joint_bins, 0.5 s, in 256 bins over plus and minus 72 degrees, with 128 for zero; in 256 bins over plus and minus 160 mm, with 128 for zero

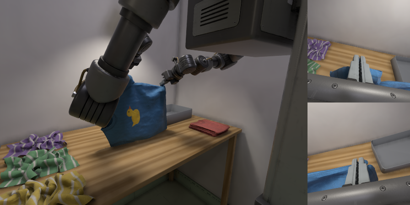R joints 63 22 -100 116 10 -87 85, 559 -42 315, 85 11 -52, 14 -99 0, 3. L joints 18 23 -22 139 -30 -98 65, 522 233 391, 85 12 -52, 14 -99 0, 3. Torso joints 945. Base. Camera -194 462 391, 84 -50 -21, -51 -86 2

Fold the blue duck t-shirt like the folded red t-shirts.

138 123 99 130 129 125 154 3 120 134 121 132 106 127 159 1 128 128 128 128
